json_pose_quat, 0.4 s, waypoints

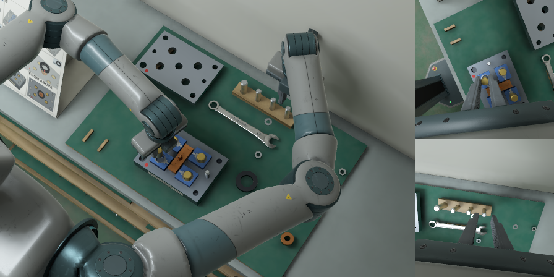R 724 -224 111, 0 0 -100, -1 -100 0, 32. L 438 -19 104, 4 18 -98, 96 -26 -1, 19. Base. Camera -10 -527 1658, 32 25 -92, 57 -82 -3
{"right": {"position": [0.724, -0.224, 0.111], "rotation": [0.000, -1.000, 0.005, 0.001], "gripper": 0.032}, "left": {"position": [0.438, -0.019, 0.104], "rotation": [0.060, -0.791, -0.604, -0.071], "gripper": 0.019}, "base": [0.000, 0.000, 0.000]}

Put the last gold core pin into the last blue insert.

{"right": {"rotation": [0.000, -1.000, 0.005, 0.000]}, "left": {"position": [0.436, -0.021, 0.097], "rotation": [0.057, -0.792, -0.604, -0.070], "gripper": 0.010}}
